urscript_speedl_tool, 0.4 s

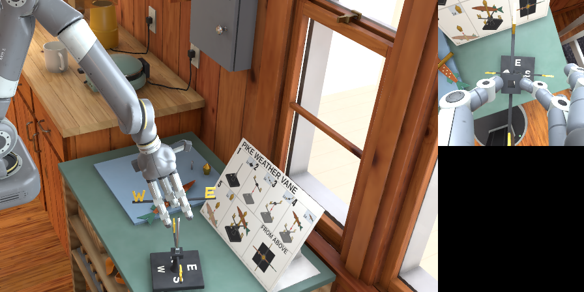R -61 960 1243, 37 93 6, 16 0 -99, 27, tips 0 -25 175, 30 95 177, 0 25 178, -30 95 176. Base. Camera 1979, 4 54 84, 100 -7 0

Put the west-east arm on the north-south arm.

speedl(in_tool([-0.002, 0.070, 0.050, 0.00, 0.00, 0.00]), a=5)
rq_move(234)
set_thumb([0.000, 0.000, 0.000])
set_index([0.000, 0.000, 0.000])
set_middle([0.000, 0.000, 0.000])
set_ring([0.000, 0.000, 0.000])
set_base([0.000, 0.000, 0.000])
